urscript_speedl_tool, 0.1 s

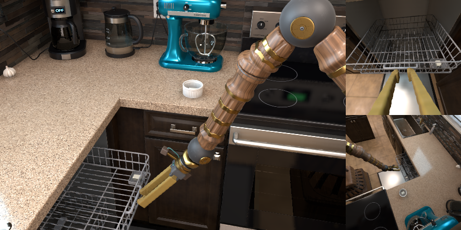R -108 996 973, -65 76 6, 9 0 100, 31. Camera 1667, 0 54 84, 100 0 0

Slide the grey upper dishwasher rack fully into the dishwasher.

speedl(in_tool([0.175, 0.034, 0.164, -0.08, 0.16, 0.02]), a=5)
rq_move(198)
